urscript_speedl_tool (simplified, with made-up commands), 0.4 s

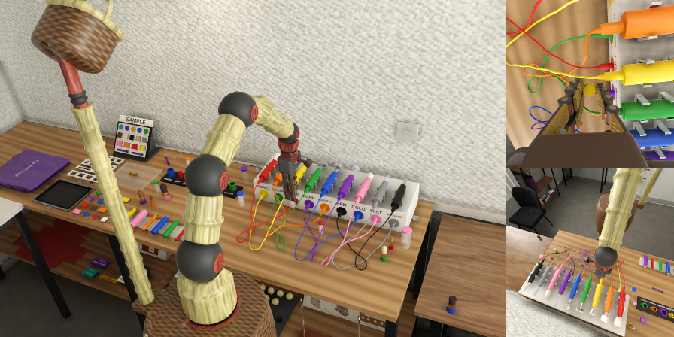R 23 1195 1538, -1 100 -2, 52 2 86, 21. Base. Camera 1319, -6 57 82, 99 11 0

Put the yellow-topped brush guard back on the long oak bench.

speedl(in_tool([0.001, 0.001, 0.110, 0.00, 0.00, 0.00]), a=5)
rq_move(221)
set_base([0.000, 0.000, 0.000])
